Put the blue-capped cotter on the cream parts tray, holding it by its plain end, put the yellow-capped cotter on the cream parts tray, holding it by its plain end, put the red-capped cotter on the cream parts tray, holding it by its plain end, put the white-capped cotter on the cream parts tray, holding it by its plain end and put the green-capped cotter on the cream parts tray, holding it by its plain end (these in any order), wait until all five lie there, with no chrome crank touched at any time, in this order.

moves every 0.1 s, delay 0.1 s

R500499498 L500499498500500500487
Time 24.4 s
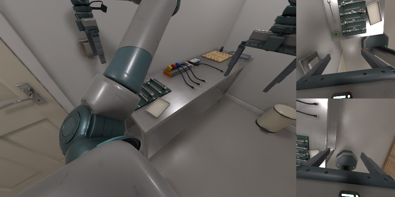C544 R602558337500600500560500420128e608503253 L436553387500600500560500420128e514491356

L504501501500499500500
L511505504501497500484
L520511509503493499500
L528517513504488498487
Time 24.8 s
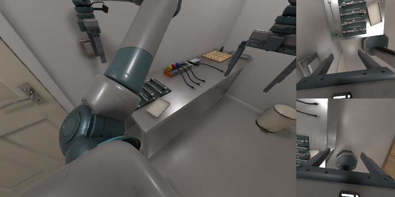C544 R602558337500600500560500420128e608503253 L437554388500600500561500421102e515492356

L533523516506483497500
R499499498 L536526518507479497487
L536530518508477497500
L535531518508477497487
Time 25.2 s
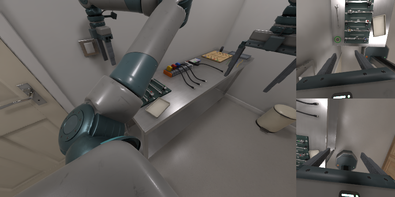C544 R602558337500600500560500420128e608503253 L448561393502600506575503434076e523499357

L533533517508477496500e531533496
L532535516508477496487e531533494
L530537515508476496500
L529538514508476497487
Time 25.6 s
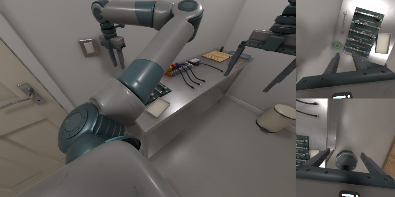C544 R602558337500600500560500420128e608503253 L458572399502599516589505455050e533509356

L527540513507476497500
L525541513507477497487
L523543512508477496500
L521544511508477496500
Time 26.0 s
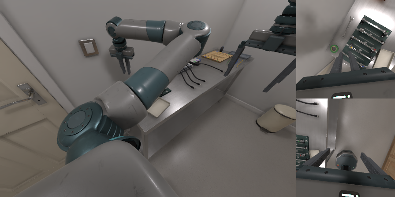C544 R602558337500600500560500420128e607503253 L467585404500597524598505480024e542522353

L519544509508477497500
L516544507507478497500
L513540505506482497500
L509535503505487498500
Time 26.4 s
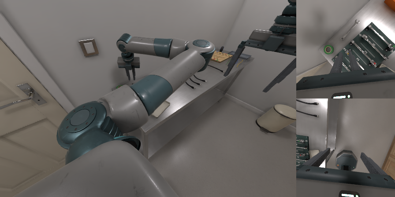C544 R601558337500600500560500420128e607503253 L473600408497595531600502506024e550535350

L505525502503492499500
hold
hold
hold
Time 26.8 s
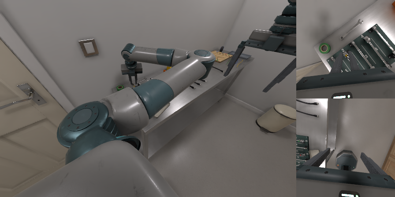C544 R601558337500600500560500420128e607503253 L475608409495594534599500515024e553543347

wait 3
L500498498
hold
hold
L500498498
hold
hold
L499506498
L499514498
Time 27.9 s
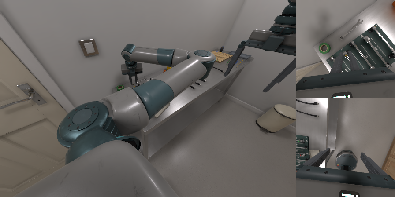C544 R601558337500600500560500420128e607503253 L475608409495594534599500515024e553543347

L499518498
L499517499
L500511499
L500506499
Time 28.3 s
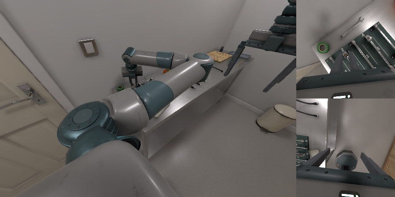C544 R601558337500600500560500420128e607503253 L475613409495594534599500515024e553547347

hold
hold
hold
L499499498500500500476
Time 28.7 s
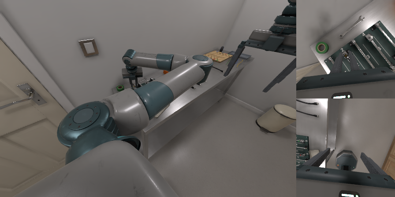C544 R601558337500600500560500420128e607503253 L475615409495594534599500515024e553548348

hold
hold
hold
hold
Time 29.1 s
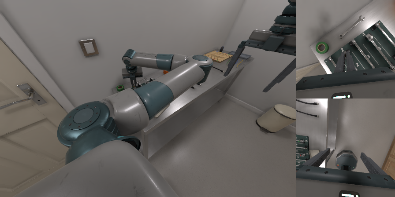C544 R601558337500600500560500420128e607503253 L475615409495594534599500515008e553548348

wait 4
L499499498
hold
hold
L499492498
L499484498
L499475498
L500471497
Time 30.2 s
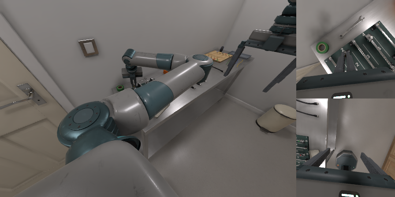C544 R601558337500600500560500420128e607503253 L474613408495594534599500515008e553547347

L503470493499500500500
L508473487496499499500
L515479476490498497500
L522488466484496496500
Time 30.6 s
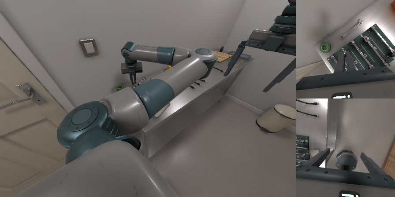C544 R601558337500600500560500420128e608503253 L475605407495594533599500515008e554541346

L526495459480495494500
L528501456478495494500
L529504455477495493500e505490491
L529506455477494493500e504494493
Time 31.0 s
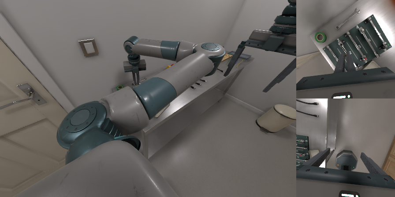C544 R601558337500600500560500420128e607503253 L483602396499599515598498520008e556536342

L529508455477494493500e503497495
L529509455476494494500e503501496
L529510455476495493500e502503498
L529511456477495493500e501504499
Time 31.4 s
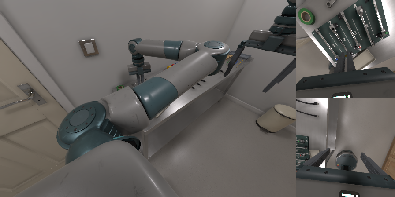C544 R601558337500600500560500420128e607503253 L492605382506599490596497527008e557534340

L528513456477495493500e500501500
L527514456477494494500e498494501
L526515458478494494500e497496503
L525515461480495494500e496495504
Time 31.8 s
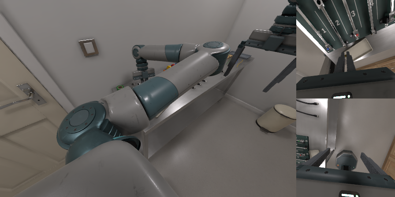C544 R601558337500600500560500420128e607503253 L501609369514593465594498533008e557534340

L521516467484496495500e496492503
L517514474489498496500e498495501
L511509483494499498500e500497499
L506504490
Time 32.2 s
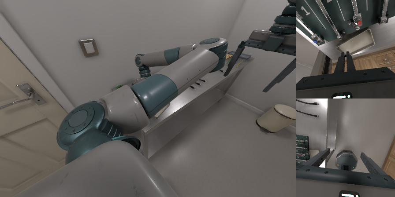C544 R601558337500600500560500420128e607503253 L509615358521583449592500538008e556531341

hold
hold
hold
hold
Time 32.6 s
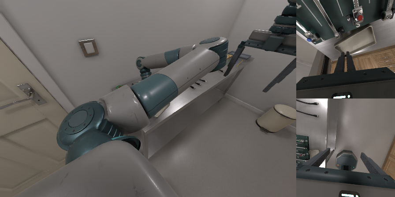C544 R601558337500600500560500420128e607503253 L510616356522582447592500538008e556531340

L499499499
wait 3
L500506500
L501513501
L501516501
L501515500
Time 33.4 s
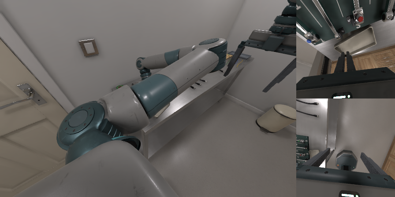C544 R601558337500600500560500420128e607503253 L510618356522582447592500538008e556533341

L500510499
L500506498500499500516
hold
hold
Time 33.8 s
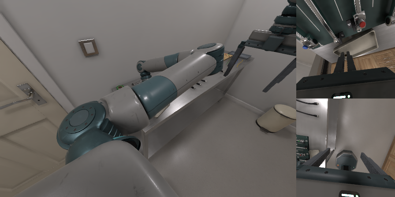C544 R601558337500600500560500420128e607503253 L510622356522582447592500538024e556536341

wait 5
L500498499
hold
hold
L500491499502501500500
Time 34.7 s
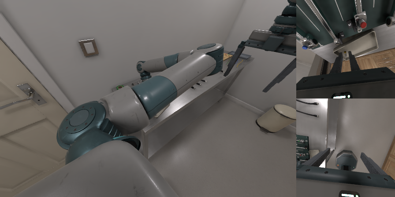C544 R601558337500600500560500420128e607503253 L511622356522582447592500539024e556536342

L500483500504501501500
L500476503509502503500
L499473507514503504500e512477473
L498473514519504506500e514476467
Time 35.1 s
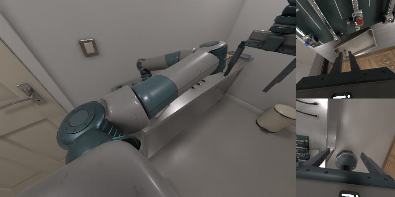C544 R601558337500600500560500420128e607503253 L511619357521584450592499538024e558533339

L498474520521505506500e515480466
L497478525522505507500e515488467
L497481528523505507500e515494468
L497485530523505507500e514499470
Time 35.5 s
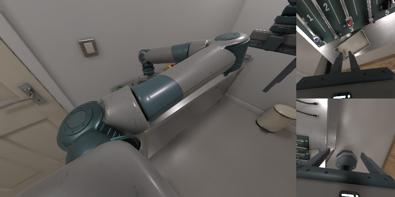C544 R601558337500600500560500420128e607503253 L510611363514594468594498533024e562526329

L497488532523505507500e514502471
L497491533523505507500
L497493533523505507500
L497495533523504507500
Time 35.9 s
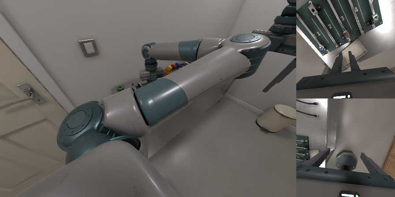C544 R601558337500600500560500420128e607503253 L509607373505600492596497527024e566525320

L497497532523505507500
L497499528521504506500
L496501525518504505500e504494484
L498502522516503504500e494463487
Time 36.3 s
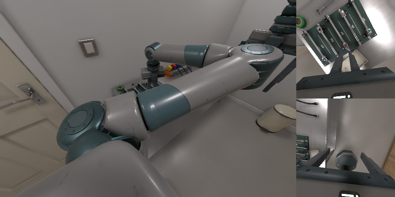C544 R601558337500600500560500420128e607503253 L508606383498599516598499522024e570530313

L498504520513502504500e491459492
L499504517510502503500e495478496
L499504510e500497498
Le501503500
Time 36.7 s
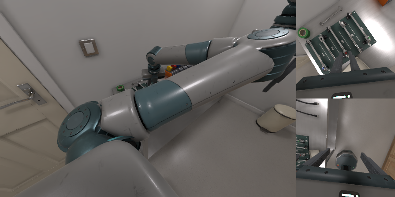C544 R601557337500600500560500420128e607503253 L508608391494595531598500519024e568521311

hold
L500499500501500500500
hold
hold
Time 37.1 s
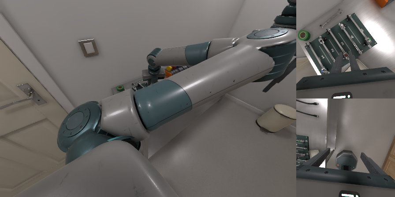C544 R601558337500600500560500420128e607503253 L508608392494594533598500518024e568521311

L499500499
L499507499
L499514499
L499517498
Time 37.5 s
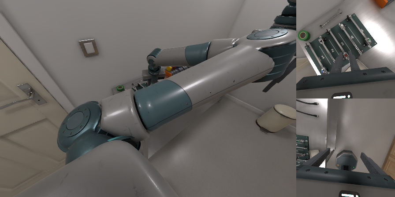C544 R601558337500600500560500420128e607503253 L508609392494594534598500518024e568522311

L499516498
L499510499
L500506499
hold
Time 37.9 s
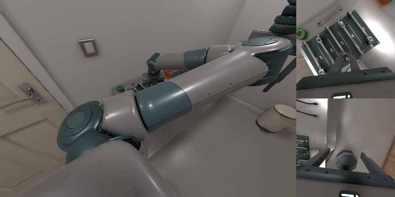C544 R601558337500600500560500420128e607503253 L507614392494594534598500518024e569526312

hold
hold
L499499499500500500476
hold
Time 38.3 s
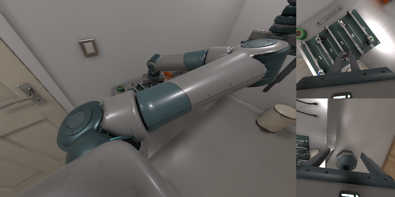C544 R601558337500600500560500420128e607503253 L508615392494594534598500518024e569526312

hold
hold
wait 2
L500491499
L500482498
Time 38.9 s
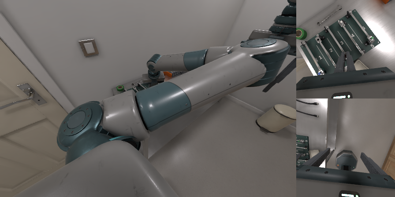C544 R601558337500600500560500420128e607503253 L507615392494594534598500518008e569526313

L500474498
L500470497
L500473493496499499500e494477496
L501478487492498498500
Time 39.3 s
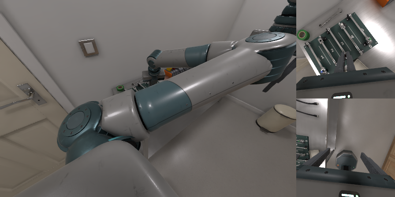C544 R601558337500600500560500420128e607503253 L508609392494594534598500518008e569522311

L503487480485497496500
L504495474481496494500
L505502471477495493500
L505506469476495493500
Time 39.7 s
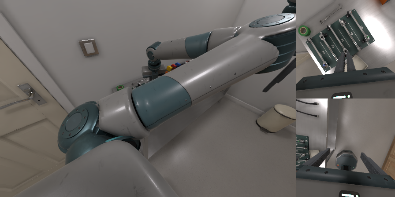C544 R601558337500600500560500420128e607503253 L508604387496598522598499521008e566515312

L504508469475495493500
L505509469475495492500
L505510469475495492500e482497535
L505511470475495492500
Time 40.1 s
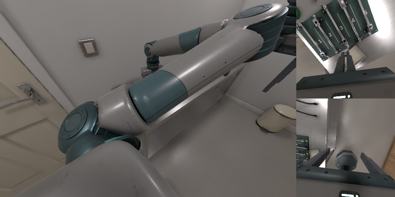C544 R601558337500600500560500420128e607503253 L510606378503600495596498527008e561512320

L505512470475495492500
L505512471476495493500
L505513472476495493500
L504513473478495493500
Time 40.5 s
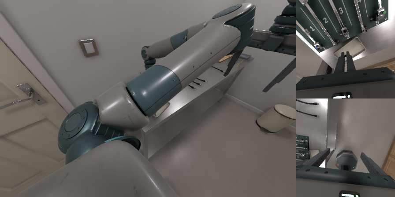C544 R601558337500600500560500420128e607503253 L512610369513594469594498533008e555513332

L503513477481496494500e486514530
L503512481486497496500
L502508487492498497500
hold
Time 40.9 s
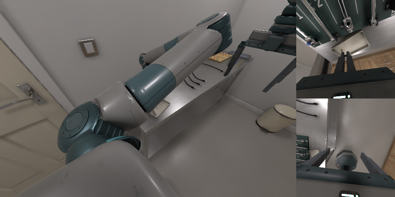C544 R601558337500600500560500420128e607503253 L513615361521584450593500538008e551517341

hold
R500499498
hold
hold
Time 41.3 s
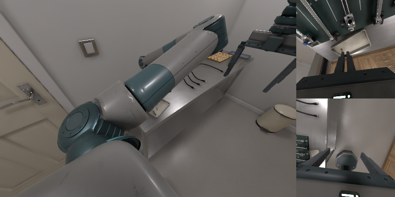C544 R601558337500600500560500420128e607503253 L514616360522582448592500538008e550518343

L500506499
L500513499
L500516498
L499515499
L499509499500500500500
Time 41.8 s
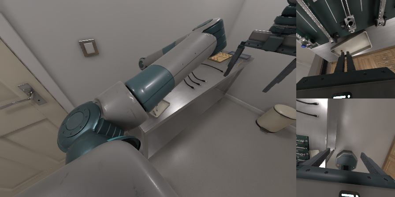C544 R601558337500600500560500420128e607503253 L514620360522582447592500538008e550521344

L499505499500500500516
L500502498
hold
hold
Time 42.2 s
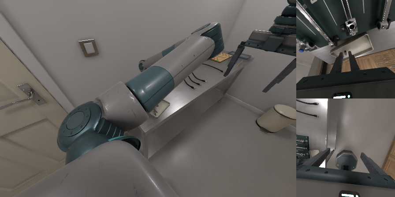C544 R601558337500600500560500420128e607503253 L514622360522582447592500538024e550523344

L500499499
hold
hold
L499491499501499501500
L498482499503498503500
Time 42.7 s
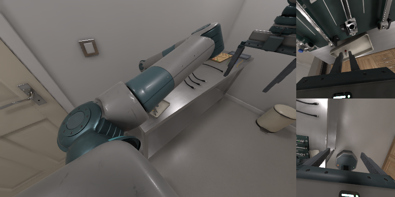C544 R601558337500600500560500420128e607503253 L514623360522582447592500538024e551523344

L495475501508496506500e508480479
L491472502513494509500
L485473504516492511500
L480475506518491513500
